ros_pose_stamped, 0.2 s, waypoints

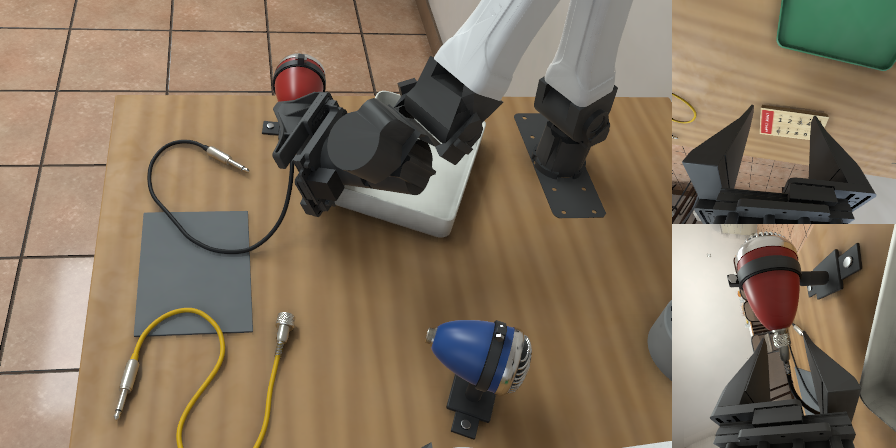R 417 -293 75, 72 -57 -39, -43 6 -90, 48. L 398 293 112, -2 -2 -100, -1 100 -2, 75. Camera 493 394 663, -14 -66 -74, -99 11 9
right_pose: {position: {x: 0.4169, y: -0.2931, z: 0.0751}, orientation: {x: -0.443, y: 0.706, z: -0.521, w: 0.184}}
right_gripper: {position: 0.0478}
left_pose: {position: {x: 0.3976, y: 0.2935, z: 0.1124}, orientation: {x: 0.007, y: -1.000, z: 0.012, w: 0.009}}
left_gripper: {position: 0.0750}

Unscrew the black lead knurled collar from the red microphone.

right_pose: {position: {x: 0.4169, y: -0.2929, z: 0.0781}, orientation: {x: -0.396, y: 0.682, z: -0.567, w: 0.240}}
left_pose: {position: {x: 0.3976, y: 0.2934, z: 0.1123}, orientation: {x: 0.007, y: -1.000, z: 0.012, w: 0.009}}
